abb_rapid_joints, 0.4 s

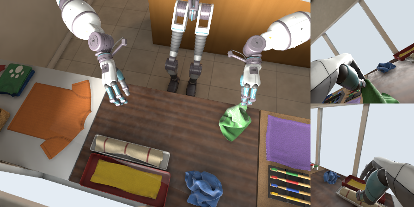R joints 119 67 -98 120 40 -30 80, 751 -167 1066, 30 48 -82, 91 12 40, 40, tips 22 28 153, 30 88 154, 6 88 154. L joints 78 87 -74 142 -5 -63 95, 608 354 983, 56 8 -82, -82 -11 -57, 0, tips 20 -50 154, 25 -68 155, 5 -61 154. Torso joints 435. Base. Camera 1101 118 1812, -42 -17 -89, -26 96 -7
T_ROB_R: MoveAbsJ [119.4,66.7,-97.9,120.2,39.9,-29.6,80.3], vmax, fine, tool0;
T_ROB_R: g_MoveTo 40.1;
T_ROB_R: Set_thumb [21.6,27.6,152.9];
T_ROB_R: Set_index [30.0,88.1,154.2];
T_ROB_R: Set_middle [5.9,88.0,154.3];
T_ROB_L: MoveAbsJ [78.0,86.9,-73.7,142.3,-5.4,-62.7,94.5], vmax, fine, tool0;
T_ROB_L: g_MoveTo 0.0;
T_ROB_L: Set_thumb [19.8,-50.1,154.1];
T_ROB_L: Set_index [24.9,-68.1,155.5];
T_ROB_L: Set_middle [4.8,-61.1,154.5];
Set_torso [435.0];
Set_base [0.0,0.0,0.0];

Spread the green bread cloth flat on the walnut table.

T_ROB_R: MoveAbsJ [109.7,68.3,-89.1,122.8,29.9,-28.2,100.2], vmax, fine, tool0;
T_ROB_R: g_MoveTo 40.3;
T_ROB_R: Set_thumb [21.7,27.3,153.0];
T_ROB_R: Set_index [29.9,88.1,154.2];
T_ROB_R: Set_middle [5.9,88.1,154.3];
T_ROB_L: MoveAbsJ [92.7,77.7,-70.1,140.5,16.9,-77.3,83.2], vmax, fine, tool0;
T_ROB_L: Set_thumb [25.5,-83.0,140.0];
T_ROB_L: Set_index [29.0,-44.7,145.8];
T_ROB_L: Set_middle [6.4,-52.0,149.3];
